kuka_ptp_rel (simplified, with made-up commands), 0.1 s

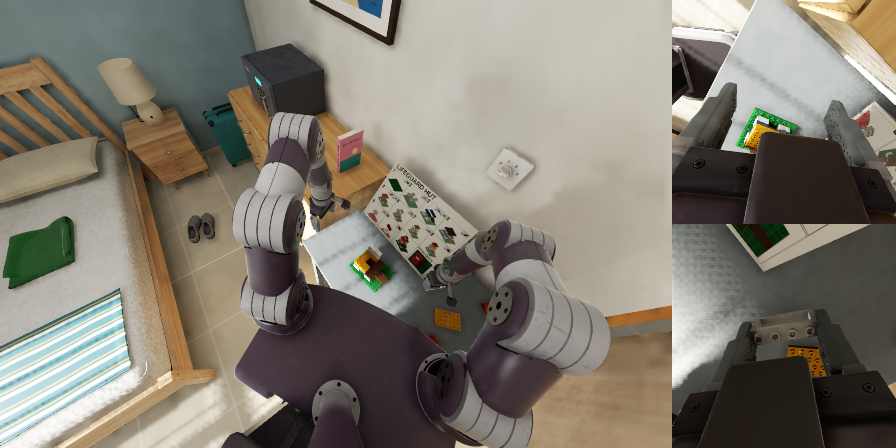R joints 0 39 60 72 -37 6 4, 408 -201 77, 8 -6 -100, 53 -84 9, 63. L joints 15 29 38 91 0 21 71, 422 285 204, 1 0 -100, 100 -9 1, 94. Torso joints 814. Base. Camera 5 30 936, 48 23 -85, 43 -90 0

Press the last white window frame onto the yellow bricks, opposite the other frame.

R: PTP_REL {A1 -2.59, A2 0.91, A3 -3.06, A4 3.45, A5 -1.83, A6 -0.50, A7 -4.45}
R: GRIP(52.9)
